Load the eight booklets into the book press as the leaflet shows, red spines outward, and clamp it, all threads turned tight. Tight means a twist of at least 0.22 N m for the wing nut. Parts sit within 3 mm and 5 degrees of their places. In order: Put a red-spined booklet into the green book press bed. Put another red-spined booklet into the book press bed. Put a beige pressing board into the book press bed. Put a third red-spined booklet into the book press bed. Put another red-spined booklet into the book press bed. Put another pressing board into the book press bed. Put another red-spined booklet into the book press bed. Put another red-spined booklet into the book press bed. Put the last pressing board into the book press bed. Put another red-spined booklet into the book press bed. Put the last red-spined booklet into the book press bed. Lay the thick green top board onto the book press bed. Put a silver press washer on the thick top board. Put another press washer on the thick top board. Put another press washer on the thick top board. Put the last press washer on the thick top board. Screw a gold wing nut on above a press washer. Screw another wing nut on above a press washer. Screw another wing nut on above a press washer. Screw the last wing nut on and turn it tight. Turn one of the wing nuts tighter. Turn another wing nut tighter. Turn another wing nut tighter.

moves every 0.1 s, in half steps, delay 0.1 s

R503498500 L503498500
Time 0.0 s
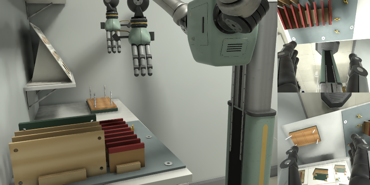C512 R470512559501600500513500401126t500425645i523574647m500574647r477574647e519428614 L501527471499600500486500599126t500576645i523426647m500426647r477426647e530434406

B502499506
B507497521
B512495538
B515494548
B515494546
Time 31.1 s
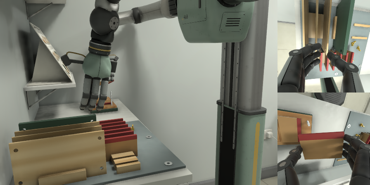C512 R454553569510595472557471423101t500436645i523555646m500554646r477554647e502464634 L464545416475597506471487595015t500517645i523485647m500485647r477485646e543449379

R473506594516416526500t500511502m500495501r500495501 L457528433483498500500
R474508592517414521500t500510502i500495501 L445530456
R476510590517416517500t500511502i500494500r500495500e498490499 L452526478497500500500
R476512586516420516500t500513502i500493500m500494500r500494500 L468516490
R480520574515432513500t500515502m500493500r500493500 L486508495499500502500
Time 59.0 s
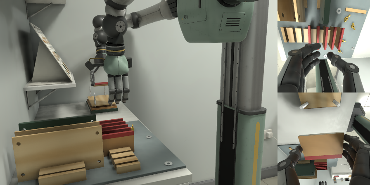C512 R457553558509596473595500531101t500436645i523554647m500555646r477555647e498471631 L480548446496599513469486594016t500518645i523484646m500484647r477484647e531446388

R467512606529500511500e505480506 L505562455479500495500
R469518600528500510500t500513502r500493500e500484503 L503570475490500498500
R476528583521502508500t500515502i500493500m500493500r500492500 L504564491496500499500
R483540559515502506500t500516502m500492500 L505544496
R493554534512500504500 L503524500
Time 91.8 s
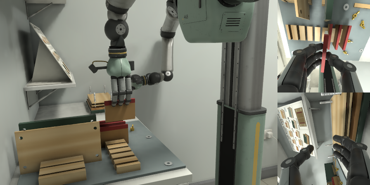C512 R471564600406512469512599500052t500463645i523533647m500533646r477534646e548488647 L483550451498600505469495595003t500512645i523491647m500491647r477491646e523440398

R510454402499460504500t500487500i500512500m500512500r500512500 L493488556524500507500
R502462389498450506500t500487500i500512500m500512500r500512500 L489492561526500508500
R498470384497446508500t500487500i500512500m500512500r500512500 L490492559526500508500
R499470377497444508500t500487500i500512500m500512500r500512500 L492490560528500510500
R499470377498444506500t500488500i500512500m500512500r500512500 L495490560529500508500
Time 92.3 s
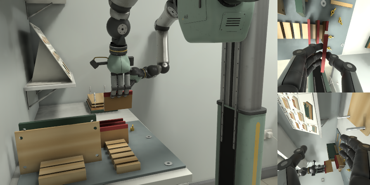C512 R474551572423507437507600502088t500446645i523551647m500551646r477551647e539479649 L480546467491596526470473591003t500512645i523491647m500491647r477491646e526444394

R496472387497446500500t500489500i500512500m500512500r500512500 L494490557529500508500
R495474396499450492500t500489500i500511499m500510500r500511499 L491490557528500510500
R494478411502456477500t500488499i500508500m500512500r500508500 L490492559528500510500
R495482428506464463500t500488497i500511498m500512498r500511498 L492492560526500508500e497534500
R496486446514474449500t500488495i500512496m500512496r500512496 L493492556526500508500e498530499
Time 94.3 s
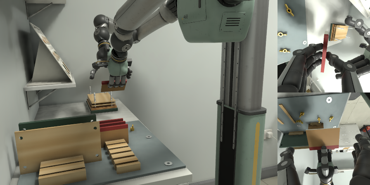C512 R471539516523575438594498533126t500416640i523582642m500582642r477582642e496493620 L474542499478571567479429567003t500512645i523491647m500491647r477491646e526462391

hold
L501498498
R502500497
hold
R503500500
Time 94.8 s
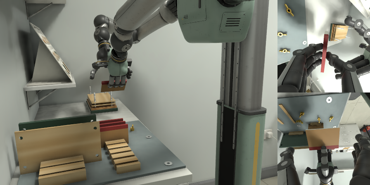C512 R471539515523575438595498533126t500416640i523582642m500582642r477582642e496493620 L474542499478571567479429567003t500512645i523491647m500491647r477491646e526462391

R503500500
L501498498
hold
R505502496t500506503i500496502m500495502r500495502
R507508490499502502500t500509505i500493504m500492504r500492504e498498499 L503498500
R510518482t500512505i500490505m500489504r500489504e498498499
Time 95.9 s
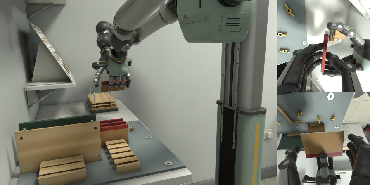C512 R473547510520575437595499530119t500430645i523566646m500566647r477565647e496495618 L473542499478571567479429568003t500512645i523491647m500491647r477491646e526462391

Rt500507500i500495500m500495500r500495500
Rt500510500i500495500m500495500r500495500
Rt500511500i500497500r500501500
Rt500501501r500498500
Rt500510503i500492501m500492501r500492501
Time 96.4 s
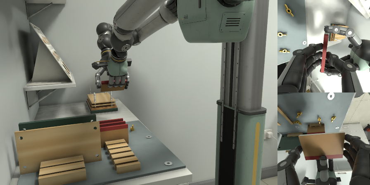C512 R473548509520575436596500529102t500437645i523557646m500557646r477557647e496496618 L473542499478571567479429567003t500512645i523491647m500491647r477491646e526462391

Rt500521503i500486501m500486501r500485501
Rt500528502i500485501m500484501r500484501
Ri500482500m500482500r500482500
Rt500528500i500483500m500483500r500483500
Rt500526500i500485500m500484500r500484500 Lt500488495i500508497m500508497r500506498
Rt500523500i500487500m500486500r500486500 L506496499t500499500i500501500m500501500r500501500
Rt500521501i500488500m500488500r500488500 Lt500501500i500499500m500499500r500499500
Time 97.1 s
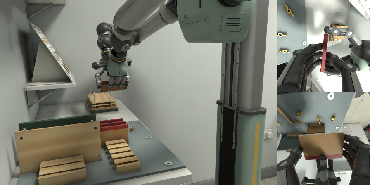C512 R473548509520575436596500529099t500438645i523555646m500555647r477555647e496496618 L473542499478571567478429567004t500512645i523491647m500491647r477490647e526462391

Rt500518502i500489501m500489501r500489501 L504496498
Rt500515502i500491501m500490501r500490501 L506492492t500500499i500499499m500499499r500499499
Rt500513502i500492501m500492501r500491501 L509484484t500500499
Rt500512502i500493501m500493501r500493501 L511476471498500499500t500504500i500495500m500495500r500495500
Rt500511501i500494500 L512468452492500497500t500505499i500494500m500495500
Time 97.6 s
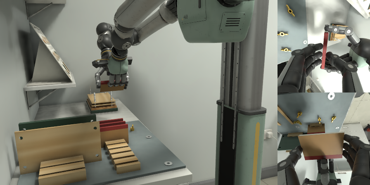C512 R473548509520575436596500529101t500437645i523555647m500555647r477555647e496496618 L474540497478571567478430568008t500514645i523489646m500489646r477489646e528461390

R497500522506500502500 L509478435482500495500t500504500i500495500
R484504565515500506500r500493500 L506504426465500490500t500501500
R472508595523500509500e501448533 L500524420454500485500e474440530
R467510609528500510500e500438532 L495534416448500483500
R466508611529500508500m500494500r500494500e500438527 L495536413445500484500
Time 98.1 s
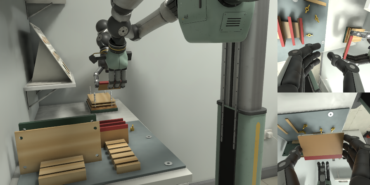C512 R468549524516583447596501529101t500436644i523554646m500554647r477554647e497490623 L476540477486588545473453584016t500518645i523484646m500484647r477484647e530449389

R467508609529500508500t500511502m500495500r500495500e503442524 L498538413445502484500
R469510610530500509500t500510502i500495500e502440521 L500544420450500484500
R470510609530500509500i500496501e503450517 L500554437459500488500
R470508606529500508500t500509502e504458512 L501564457473500493500
R469508607529500508500m500496501r500496501e501462508 L502574477485500497500
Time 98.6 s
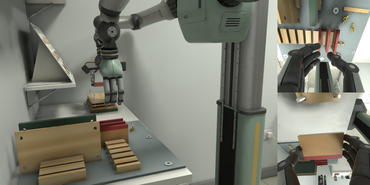C512 R458553555509595471595500530101t500436645i523554646m500554646r477554646e499474631 L475553457499600505469495595016t500517645i523484646m500484647r477484647e518441404

R469510607529500511500e504470508 L502570490494500498500
R471512604529500511500t500511502m500495500 L502550497
R473518594526500508500t500513502i500494500m500494500r500493500 L503528500
R480530574521500505500t500515502i500493500m500492500r500492500
R487542550515500503500
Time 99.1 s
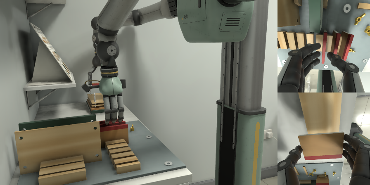C512 R449558583501600495595500530101t500436645i523554647m500555646r477555647e501467634 L475567455500600500469500595016t500518645i523484646m500484647r477484647e514450409

R494554523508500503500t500514502m500493501
R500552507t500512502m500494501r500494501
R501538498i500495501
R502520497t500511502
R504506498502500501500m500495500
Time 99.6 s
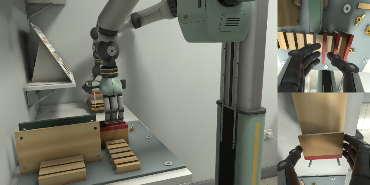C512 R448570589501600499595500530101t500436645i523555647m500555647r477555647e500471632 L475567455500600500469500595016t500518645i523484646m500484647r477484647e514450409

Rt500513502i500494500m500494500
Rt500514502m500493500r500493500
hold
Rt500513502
Rt500512502m500494501
R503494500t500511502r500494501
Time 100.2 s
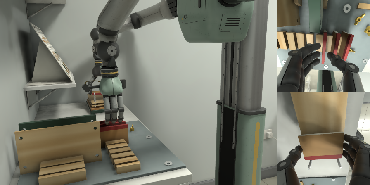C512 R448571589500600500595500530101t500436645i523554646m500554646r477554646e500471632 L475567455500600500469500595016t500518645i523484646m500484647r477484647e514450409

Ri500495501m500495501r500495501
Rt500510502
hold
Rt500513502i500494500m500493500r500493500
Rt500515502i500493500r500492500 L504500498
R503506500 L504510498
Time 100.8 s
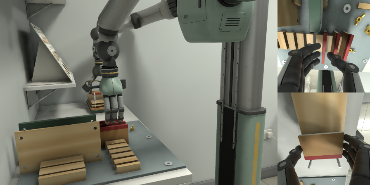C512 R448570589500600500595500530101t500436645i523555647m500555647r477555647e500471632 L475567455500600500469500595016t500518645i523484646m500484647r477484647e514450409

R504516498t500514502 L504520498
R506526499t500513502i500494501r500494501 L503526500
R504528501499502502500t500512502m500494501 L503528500
R504522501t500511502i500495501m500495501 L503524500
R504512498i500495500 L501512498499500502500
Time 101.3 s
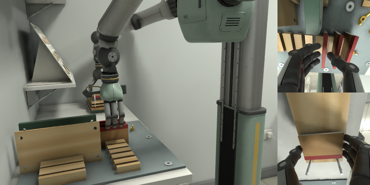C512 R448576589500600500595500530101t500436645i523554647m500554646r477555647e500473632 L475573454500600500469500595016t500518645i523484646m500484647r477484647e513454410

Rt500513502i500494500m500494500 L503504500
R504500498t500514502i500493500m500493500r500493500
hold
Rt500513502
Rt500510502i500495501m500495501r500495501 Lt500499500i500501500m500502500r500502500
Rt500503500i500499500m500498500r500498500 L504500498t500495500i500505500m500505500r500505500
R503498500t500499500i500501500m500501500r500501500
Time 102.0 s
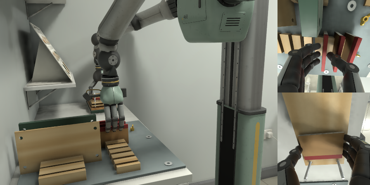C512 R448577589500600500596500530101t500436645i523554646m500554646r477555646e500474631 L475574454500600500469500595016t500517645i523484646m500484647r477484647e512455410

R503496500 L503502500i500505500m500505500r500505500
R503492500t500499500i500501500m500501500r500501500 Lt500495500i500505500m500505500r500505500
R503480500i500501500m500501500r500501500 Lt500501500i500505500m500505500r500505500
R504464498t500498500i500503500m500503500r500503500 L504498498i500502500m500500499r500500499
R503440495500502500500t500495500i500508500m500508500r500508500 L504496498t500490496i500504498m500505498r500505498
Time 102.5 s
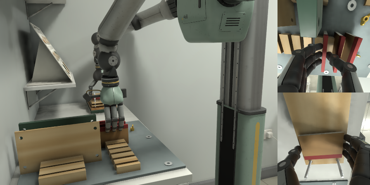C512 R448576589500600500596500530104t500434645i523556646m500556646r477556646e500473632 L475575455500600500469500595006t500514645i523490647m500490647r477490647e512456410

R506420492498508499500t500494500i500511500m500511500r500511500 Lt500479490i500507496m500509496r500509496
R509424480495524497500t500494500i500512500r500512500 L501490498t500473485i500511494m500513494r500513494
R513440468492540494500t500494500i500511500m500508501r500512500 L501484498t500475486i500512494r500513494
R516458450487560491500t500491498i500510499m500511499r500511498e493490495 L503472500m500514494r500514494
R521472439484574489500t500490496i500511496m500513496r500510496e492496494 L503460500i500513495
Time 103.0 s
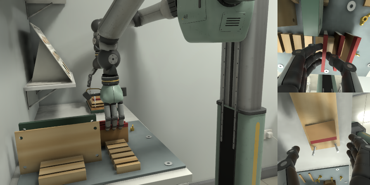C512 R450558585501600496599500512124t500427644i523570646m500568647r477571646e502468634 L475573454500600500469500595003t500512644i523491646m500491646r477491646e513454410

R523480433484580484500t500490495i500508496m500510495r500508496e490496493 L506448499
R524480431484582481500t500494497i500506497r500505497e490496493 L512440501
R523480433486582478500t500497498e487496491 L518430503
R523482433486582475500 L523428509503500500500
R523482433487582474500m500501500 L522436521509500501500
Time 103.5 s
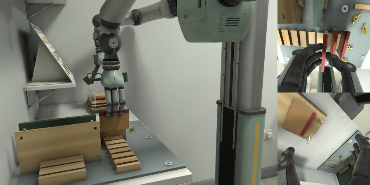C512 R455553567506598480580483443126t500416640i523582642m500581642r477581642e500467633 L477559455500600500469500595003t500511644i523490646m500491646r477491646e515445407

R523482433487580469500 L516448533515500503500
R524482431489580468500 L507466546524500507500
R521482432488578465500 L497478559532500510500
R521482432490576461500 L494486567535500510500
R523482433491576457500 L493488569536500511500e514530473
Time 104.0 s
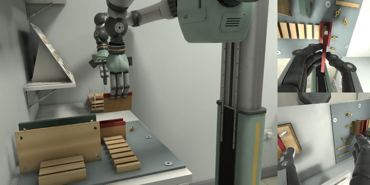C512 R461548548512592463511462408126t500416640i523582642m500582642r477582642e498469631 L479547467494598517470482593003t500511644i523490646m500491646r477491646e521442400

R524482431492576455500 L493490569538500512500e516536470
R524482434492572455500 L492490570538500512500e515544472
R524482434493572451500 L492490570538500512500e511552481
R523482433494570449500 L492490567538500512500e511550481
R522484434496566451500 L492490560535500510500e508550486
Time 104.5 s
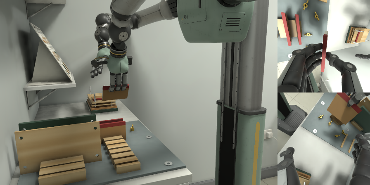C512 R467543530517583447435469430126t500416640i523582642m500582642r477582642e496473628 L476544487484586549474449582003t500511644i523490646m500491646r477491646e525452393

R520484441496558453500 L495492548529500508500e506546492
R515488457496542463500 L497494535521498508500
R511492474497526476500 L499496522514498505500
R508494486498512489500
L503498502
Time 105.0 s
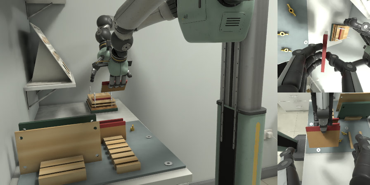C512 R471540516520575437405499469126t500416640i523582642m500582642r477582642e494477626 L474542499478571567478430568003t500511644i523490646m500491646r477491646e526462391

R503498500500500500500
hold
hold
Lt500477488i500514494
R503500500
L506500499
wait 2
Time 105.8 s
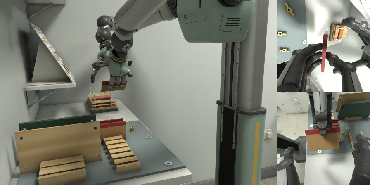C512 R471540516520575437405500470126t500416640i523582642m500582642r477582642e494477625 L474542499478571567478429567003t500511644i523491646m500491646r477491646e527462391

hold
R506504495t500503502i500495503m500496502r500497502
R509512487t500506504i500492504m500493504r500493504
R512524476503498500500t500509505i500489504m500490504r500490504
R512532469t500511504i500488502m500489503r500488503 L501498498
R511528471503498500500t500511502i500490501m500490501r500489501 L501498498
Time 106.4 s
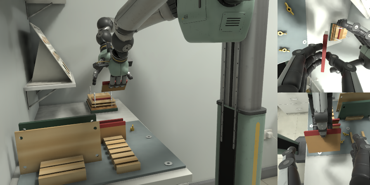C512 R472543513521575437405501470126t500420643i523575645m500576645r477576645e493479623 L474542500478571567478429567003t500511644i523491646m500491646r477491646e527462391

R507516483503498500500i500490500m500490500r500490500
R506506492t500503500i500490500m500490500r500491500
Rt500503500i500490500m500490500r500490500
Rt500505500i500495500m500494500r500494500
Rt500509500i500501500m500494500r500495500
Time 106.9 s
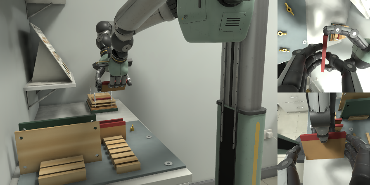C512 R474548509522576439405502468112t500431645i523559646m500560646r477560646e490482619 L474542499478571567478429567003t500511644i523491646m500491646r477491646e526462391

Rt500511499i500501500m500499500r500500501
Rt500502501i500497501m500497501r500497501
Rt500508502i500491501m500492501r500492501
Rt500518503i500485501m500484501r500484501
Rt500527502i500483501m500482501r500483501
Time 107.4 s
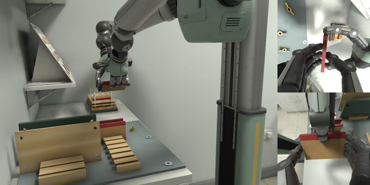C512 R473548509522576439405502468102t500438645i523558647m500558646r477557647e490482619 L474542499478571567478429567003t500511644i523491646m500491646r477491646e527462391

Ri500485501m500484501
Rt500529500i500483500m500482500r500482500 Lt500483492i500511495m500511496r500511496
Rt500527500i500484500r500483500 Lt500494498i500504499m500504499r500504499
Rt500525500m500483500r500484500 L501496498t500501500i500499500m500499500r500499500
Rt500523501i500486501m500485501r500485500 L501496496
Rt500521501i500488500m500487500r500487500 L502496494t500500499
Rt500518502i500490501m500488501r500489501 L505488489t500500499i500499499m500499499r500499499
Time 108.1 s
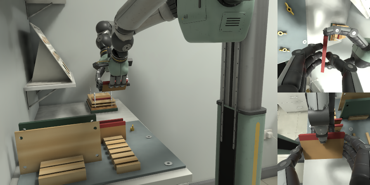C512 R474548509522576439405502468100t500438645i523555647m500555646r477554647e490482619 L474542499478571567478429567007t500514645i523489647m500489647r477489647e527462391

Rt500516502i500491501m500490501r500490501 L508480481t500502500i500497500m500497500r500497500
Rt500515502i500493501m500491501r500492501 L508472464497500500500t500503500i500496500m500496500r500496500
R501498506501496506500t500513501m500492500r500493500 L508468447493500500500i500496500m500496500r500496500
R492500536501474523500i500493500 L496478426484498501500t500501500
R481504569502448543500 L481496409473496503500t500501500
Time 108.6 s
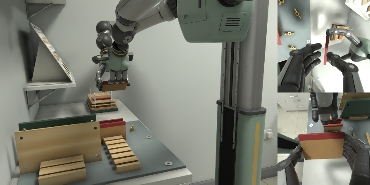C512 R473548511521577440406498465100t500437645i523555647m500555646r477554647e491482620 L475536490478573564477432570013t500516644i523485647m500485647r477485647e532458386

R474506589502436553500t500512502i500494500m500493501 L471510402467496501500e504452501
R471506597502430553500t500511502i500495500m500494501r500495500 L466516395463496501500e497454508
R472506595504428549500t500510502i500496501m500495501 L466516398463496501500
R473504594504424549500 L466516395461496500500
R473506594507422546500t500509502 L465516393461496500500
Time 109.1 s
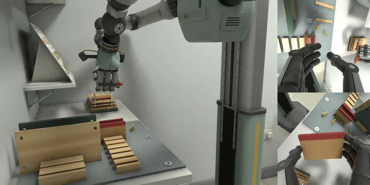C512 R465550535517587453454465418101t500436645i523555646m500555646r477554646e495474627 L467540461475589538475456586015t500517645i523484646m500484646r477484647e535447385

R472506595508422545500t500510502 L465518393461496500500
R473506594507420542500t500512502 L465518393461494500500
R474506592510420539500t500513502i500495500m500494500 L465518397463496501500e474482530
R472504593512420535500 L462520408467496501500
R472504595513416534500 L455524417471496499500
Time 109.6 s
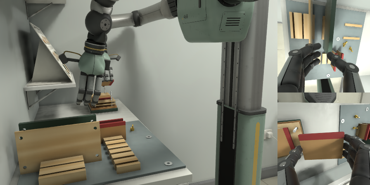C512 R457552561511594469536467413101t500436645i523555647m500555646r477554646e501469633 L457545432475597504471488595015t500517645i523484646m500484646r477484647e530441390

R473506594514414529500t500512502r500494501 L448528439480498501500
R473506591513416526500t500511502 L444530461490500500500
R473506594514416525500 L454526478
R474506592515416520500 L471516489
R474506592517414517500 L489506495
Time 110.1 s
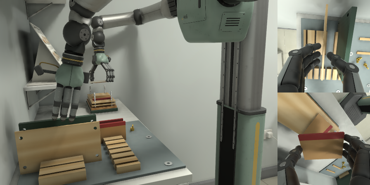C512 R448555588505599486593490465101t500436645i523555646m500555646r477554647e504466636 L443552419476597492470500595015t500517645i523484646m500484646r477484647e521445399

R476508586517418514500
R481518572515430510500e498494499
R486532551511450508500
R489546529508470506500
R498556513505486503500
